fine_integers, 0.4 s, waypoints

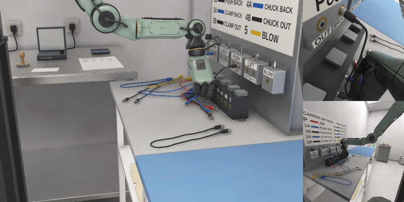R 670 -4 33, 11 33 -94, -5 -94 -34, 0, tips 20 46 128, 25 65 130, 8 54 76, -14 51 68. Base. Camera 220 -1326 477, 17 93 -32, 98 -18 -1
67015,-418,3287,-27956,1032,-1469,0,2031,4574,12816,2496,6473,12982,808,5379,7607,-1376,5071,6788,0,0,0

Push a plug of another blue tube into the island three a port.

68989,-169,3628,-27944,894,-1579,0,2579,6646,11509,2970,4465,11687,807,5371,7606,-1424,5111,6714,12,0,6
